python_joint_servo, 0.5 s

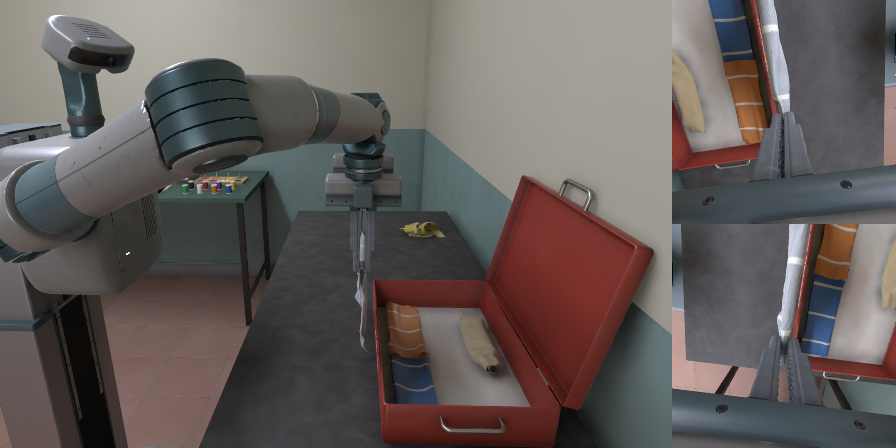R joints 117 27 -108 99 -66 81 -24, 595 -107 290, 0 3 -100, 100 0 0, 10. L joints 101 28 -85 98 -78 98 -18, 595 98 290, 0 -2 -100, -100 0 0, 3. Torso joints 679. Base. Camera 595 -887 625, -6 95 -31, 100 6 -1
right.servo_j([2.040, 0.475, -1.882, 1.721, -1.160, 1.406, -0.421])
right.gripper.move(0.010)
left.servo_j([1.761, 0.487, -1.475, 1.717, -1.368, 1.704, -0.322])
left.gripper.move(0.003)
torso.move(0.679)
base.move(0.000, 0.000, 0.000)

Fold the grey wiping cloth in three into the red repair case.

right.servo_j([2.040, 0.471, -1.883, 1.719, -1.159, 1.407, -0.420])
right.gripper.move(0.007)
left.servo_j([1.760, 0.490, -1.475, 1.717, -1.368, 1.703, -0.323])
left.gripper.move(0.000)
base.move(-0.007, -0.067, 0.000)
